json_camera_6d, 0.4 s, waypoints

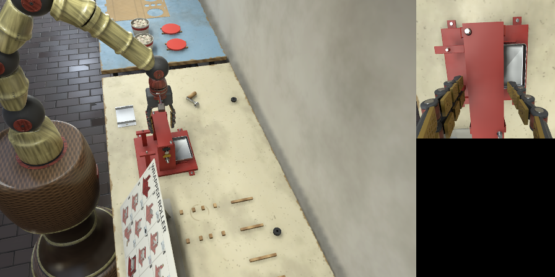R -184 -54 1373, -4 67 74, 97 -15 19, 70. Base. Camera 1176, 4 -67 -74
{"arm": {"position": [-0.184, -0.054, 1.373], "rotation": [-0.242, -0.726, 0.644, 0.970, -0.154, 0.190], "gripper": 0.070}, "base": [0.000, 0.000, 0.000]}

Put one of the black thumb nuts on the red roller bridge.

{"arm": {"position": [-0.174, -0.077, 1.339], "rotation": [-0.200, -0.730, 0.654, 0.980, -0.135, 0.149], "gripper": 0.070}, "base": [0.000, 0.000, 0.000]}
